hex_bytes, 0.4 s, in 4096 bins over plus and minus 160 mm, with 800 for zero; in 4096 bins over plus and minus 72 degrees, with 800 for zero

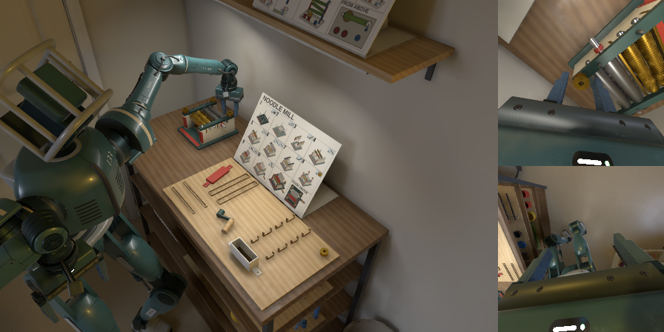R -358 740 444, 0 100 0, -62 0 -79, 110. L -85 942 1446, 0 100 -1, -94 1 33, 43. Base. Camera 1854, 0 65 76, 100 0 0

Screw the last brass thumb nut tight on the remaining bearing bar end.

8008008008008008000008007F47228008008009B7800800800
